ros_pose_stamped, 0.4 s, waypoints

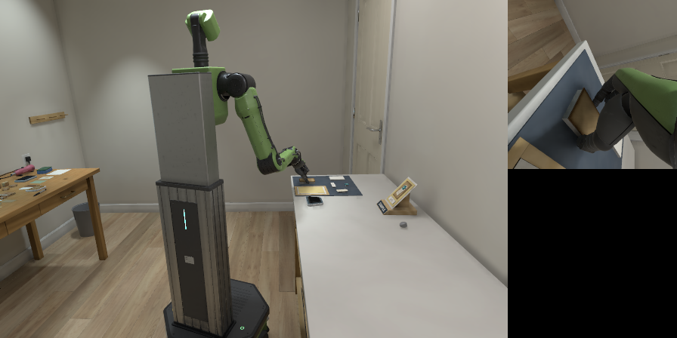R 491 -338 18, 18 -52 -84, 94 33 0, 35, tips 15 12 124, 15 81 125, 6 44 71, -10 40 63. Base. Camera -1149 -761 561, 88 40 -27, 40 -92 -4
pose: {position: {x: 0.4913, y: -0.3381, z: 0.0181}, orientation: {x: 0.555, y: 0.781, z: -0.165, w: 0.234}}
gripper: {position: 0.0349}
thumb: {thumb_x: 0.0153, thumb_y: 0.0124, thumb_z: 0.1242}
index: {index_x: 0.0152, index_y: 0.0810, index_z: 0.1255}
middle: {middle_x: 0.0059, middle_y: 0.0435, middle_z: 0.0709}
ring: {ring_x: -0.0100, ring_y: 0.0402, ring_z: 0.0628}
base: {forward: 0.0000, left: 0.0000, turn_left: 0.000}

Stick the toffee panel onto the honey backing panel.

pose: {position: {x: 0.4913, y: -0.3381, z: 0.0207}, orientation: {x: 0.555, y: 0.781, z: -0.165, w: 0.235}}
gripper: {position: 0.0140}
thumb: {thumb_x: 0.0149, thumb_y: 0.0207, thumb_z: 0.1238}
index: {index_x: 0.0155, index_y: 0.0729, index_z: 0.1249}
middle: {middle_x: 0.0060, middle_y: 0.0436, middle_z: 0.0658}
ring: {ring_x: -0.0100, ring_y: 0.0412, ring_z: 0.0578}
